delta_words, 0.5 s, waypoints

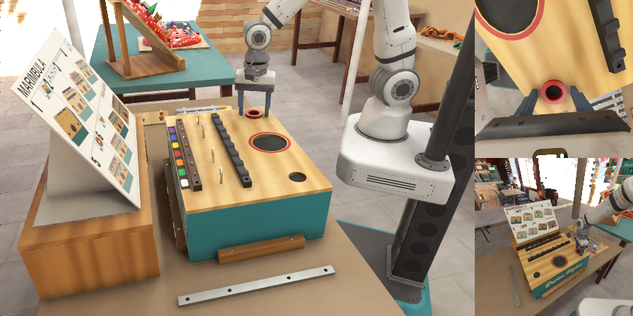R 55 446 968, 0 100 -1, -99 0 13, 66. Base. Camera 609, 1 53 85, 100 -1 0

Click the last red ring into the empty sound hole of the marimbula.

R left 21 up 51 away 37 cw 5
